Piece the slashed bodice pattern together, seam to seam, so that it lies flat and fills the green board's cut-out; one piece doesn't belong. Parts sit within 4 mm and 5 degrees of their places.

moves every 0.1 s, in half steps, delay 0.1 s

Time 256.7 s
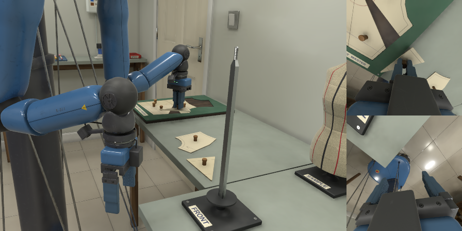C519 R473601395500600500481500402094e399561420 L507600567500600500578500438014e451566516

L494500540500576500500
L494500540500576500500
L491500541500576500500
L491502541500576500500
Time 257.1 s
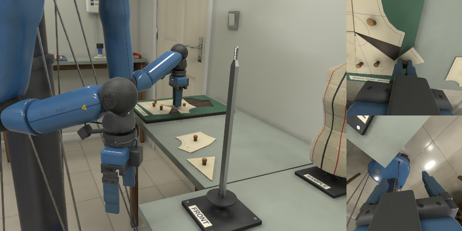C519 R473601395500600500481500402094e399561420 L505601576500600500532500405014e454566519

L492504539502576501500
L494506540502574501500
L493508537500570500500
L494512536500562500500
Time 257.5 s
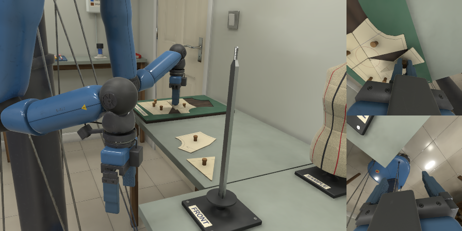C519 R473601395500600500481500402094e399561420 L504602585500600500476500403014e457566524

L495516527500550500500
L496518520500540500500
L498516512503526499500
L499514506502512501500
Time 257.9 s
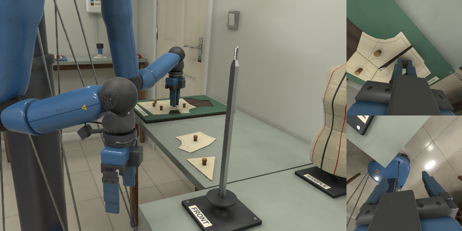C519 R473600395500600500481500402094e399561420 L503605591500600500443500418014e459565527

L499508502500504500500
hold
hold
hold
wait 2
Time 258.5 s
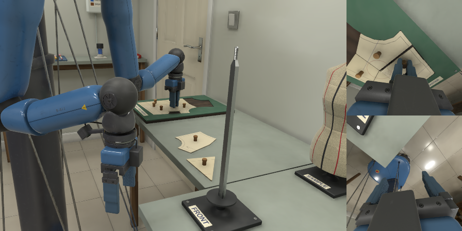C519 R473601395500600500481500402094e399561420 L503607591500600500441500420014e459565527

L500500500
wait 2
L500504500
L503508499
L503512499
L500512500
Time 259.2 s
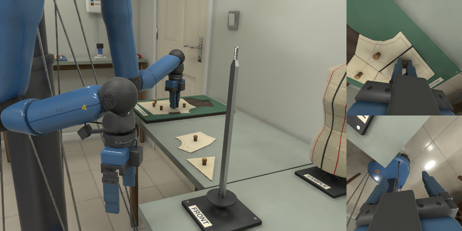C519 R473601395500600500481500402094e399561420 L503608591500600500441500420014e459565527

L500510500
L500506500
hold
hold
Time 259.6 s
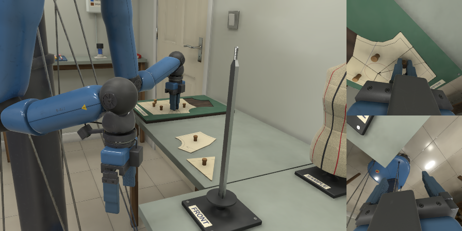C519 R473601395500600500481500402094e399560420 L503610591500600500441500420014e458565527

L500502500500500500524
hold
hold
hold
hold
